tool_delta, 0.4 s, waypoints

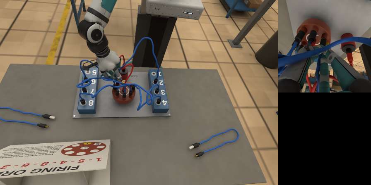R -40 590 465, 35 94 -2, 53 -18 83, 2, tips 0 -12 148, 6 -3 150, 6 9 152, -4 4 150, -17 -8 147. Base. Camera 1537, 10 84 54, 99 -12 0

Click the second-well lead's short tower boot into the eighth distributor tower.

R502500511499500500498t500509495i486505493m489485491r509490493l509506495 B500500500
